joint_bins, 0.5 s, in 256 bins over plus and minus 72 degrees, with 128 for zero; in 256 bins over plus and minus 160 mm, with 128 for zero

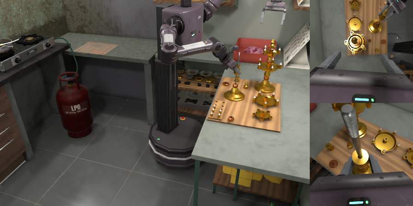R joints 70 58 -77 123 -50 -15 -90, 482 -60 976, 39 54 -75, 81 -59 0, 41. L joints 143 28 -135 71 -73 62 -130, 570 206 1235, 6 -35 -93, -99 -17 0, 110. Torso joints 735. Base. Camera 1108 -1688 1763, -54 67 -51, 79 61 -4

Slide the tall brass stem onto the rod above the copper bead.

115 126 120 119 146 123 111 125 128 128 128 128 128 128 128 255 128 128 128 128
